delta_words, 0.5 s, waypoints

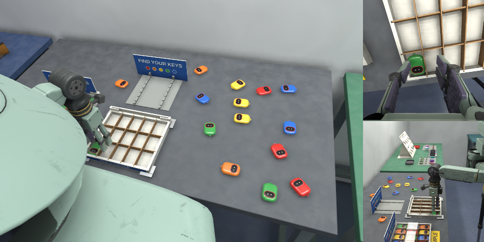R -332 683 530, 0 100 0, 88 0 -47, 52. Base. Camera 736, -7 75 65, 100 9 0

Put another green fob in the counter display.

R right 114 up 2 away 19 cw 48 B500500500
